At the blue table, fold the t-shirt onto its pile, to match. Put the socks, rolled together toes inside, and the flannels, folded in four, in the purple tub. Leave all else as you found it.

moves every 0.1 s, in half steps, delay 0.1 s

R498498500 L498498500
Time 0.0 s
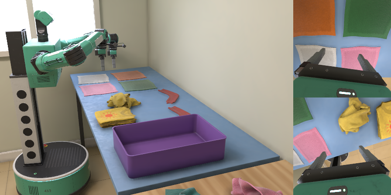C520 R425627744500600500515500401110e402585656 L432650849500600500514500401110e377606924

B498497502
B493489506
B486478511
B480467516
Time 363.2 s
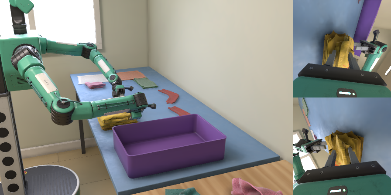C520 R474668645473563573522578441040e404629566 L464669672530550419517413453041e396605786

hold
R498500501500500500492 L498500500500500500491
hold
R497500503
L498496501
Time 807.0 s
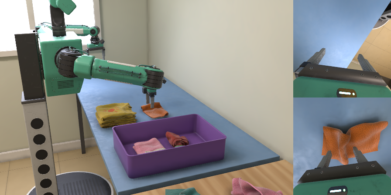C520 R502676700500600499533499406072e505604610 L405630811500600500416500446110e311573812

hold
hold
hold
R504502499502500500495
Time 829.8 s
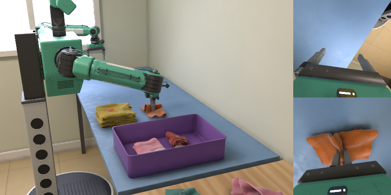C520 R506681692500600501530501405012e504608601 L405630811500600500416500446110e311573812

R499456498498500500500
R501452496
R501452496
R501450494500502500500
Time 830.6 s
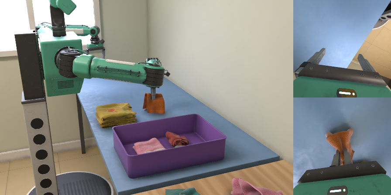C520 R507661691500600500527500404012e505598599 L405630811500600500416500446110e311573812

R505458489500508500500
R505462487500508500500
R505468487500506500500
R504474491500506500500
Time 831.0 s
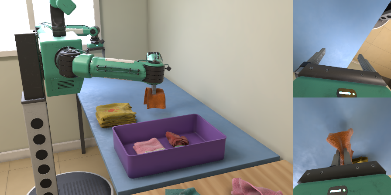C520 R509652689500600500521500402012e506594597 L405630811500600500416500446110e311573812

R501484494
hold
hold
hold
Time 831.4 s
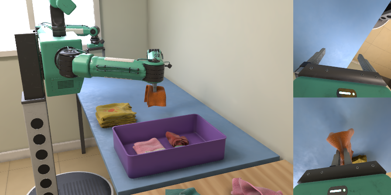C520 R509650688500600499520499402012e506593596 L405630811500600500416500446110e311573812

hold
hold
hold
hold
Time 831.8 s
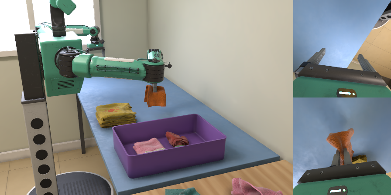C520 R509650688500600499520499402012e506593596 L405630811500600500416500446110e311573812

hold
hold
hold
hold
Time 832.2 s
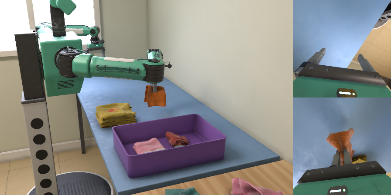C520 R509650688500600499520499402012e506593596 L405630811500600500416500446110e311573812

hold
hold
hold
hold
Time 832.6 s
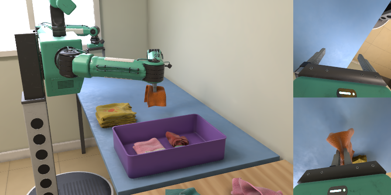C520 R509650688500600499520499402012e506593596 L405630811500600500416500446110e311573812

hold
hold
hold
hold
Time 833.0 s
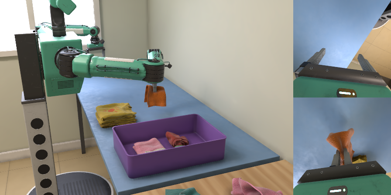C520 R509650688500600499520499402012e506593596 L405630811500600500416500446110e311573812

hold
hold
hold
hold
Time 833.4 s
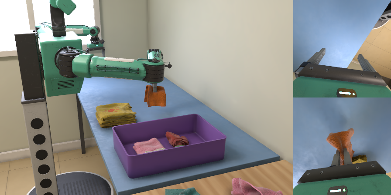C520 R509650688500600499520499402012e506593596 L405630811500600500416500446110e311573812

hold
hold
hold
hold
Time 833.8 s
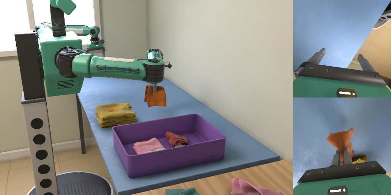C520 R509650688500600499520499402012e506593596 L405630811500600500416500446110e311573812

hold
R497500503504500501500
R493502511506498501500
R492506515506498501500
R492508515506498501500
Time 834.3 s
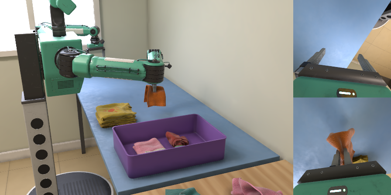C520 R508650690499600502521502402012e506595597 L405630811500600500416500446110e311573812

R492508515508496502500
R492508515510496502500
R493512513510496502500e500506502
R493514511510496502500e499510498
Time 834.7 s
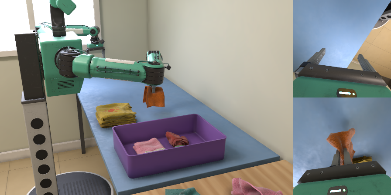C520 R507653694497600508524508403012e505597598 L405630811500600500416500446110e311573812

R494516509512494503500
R492518506512494503500
R495518503510494502500
R496520499508494502500
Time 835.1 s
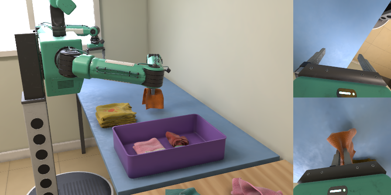C520 R506657696495599515528515405012e505601596 L405630811500600500416500446110e311573812

R498524491
R501528486500498500500
R502530484498498500500
R501530486497498497500
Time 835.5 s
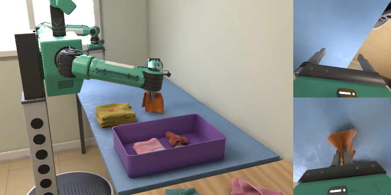C520 R506663694494599515529516406012e504604594 L405630811500600500416500446110e311573812

R500530492495498497500
R498530500491500496500
R497528505491500496500
R494526507491500496500
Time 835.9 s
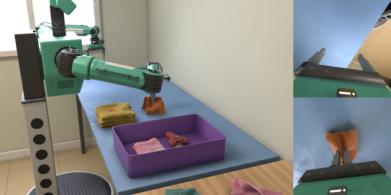C520 R506670694497600509530510405012e504606597 L405630811500600500416500446110e311573812

R494526507490500498500e504500534
R497526505490498498500
R497524503
R498522501497500497500
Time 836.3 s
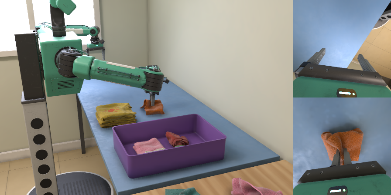C520 R505676696498600503531504405012e504607603 L405630811500600500416500446110e311573812

R498520501
R496518501496500499500
R498516501
R498514500498500500500 L499498498
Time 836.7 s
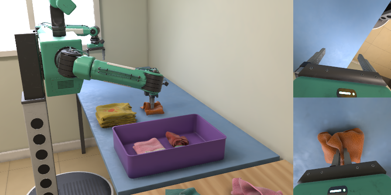C520 R505680696499600501530501405012e504609605 L404630811500600500416500446110e311573812

R499510498
hold
hold
R500506498498500500510
R500508498498500500521
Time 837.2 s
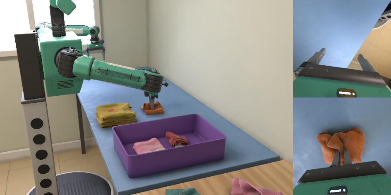C520 R505681697500600501530501405012e504609605 L404630811500600500416500446110e311573812

hold
hold
R497504497
R497504497500500500513
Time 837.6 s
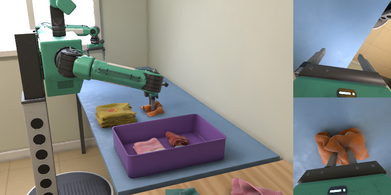C520 R505682697500600501530500405033e504610606 L404630811500600500416500446110e311573812

hold
R499506498500500502512
hold
R498506500500500500513
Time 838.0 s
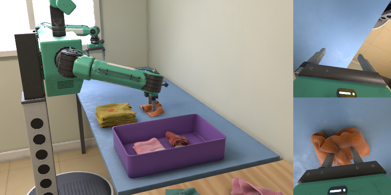C520 R505682696500600501530501405057e504610605 L404630811500600500416500446110e311573812

hold
R497506497498500500513
hold
R497508497498500500513
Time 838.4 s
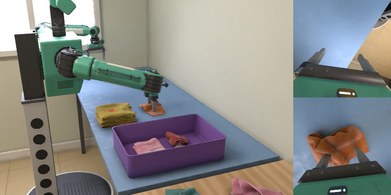C520 R505682697500600501530501405083e504610605 L404630811500600500416500446110e311573812

hold
hold
R499500498498500501500
R499490498
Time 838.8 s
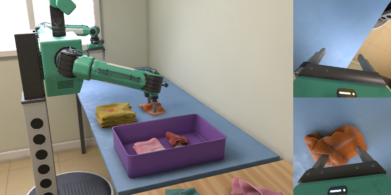C520 R505682697500600502530501405095e504610605 L404630811500600500416500446110e311573812

R499480498
R498472500
R499464498
R499462498
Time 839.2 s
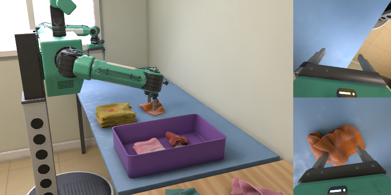C520 R505676697500600501530501405096e504608605 L405630811500600500416500446110e311573812

R499476498
hold
R499498498
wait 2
R499494496500494500497 L510500484500500500494
